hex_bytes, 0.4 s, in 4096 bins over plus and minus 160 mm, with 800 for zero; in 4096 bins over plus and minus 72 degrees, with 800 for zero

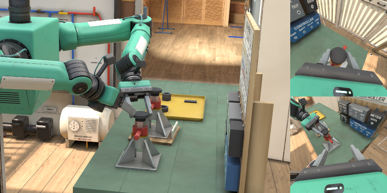R -58 424 1332, 52 58 63, 77 0 -64, 78. L 1 511 1552, 24 62 -74, -95 1 -30, 54. Camera 1559, 1 28 96, 100 -3 0

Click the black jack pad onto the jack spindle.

7FD8078038008008004A38577FA7C38008008009D0
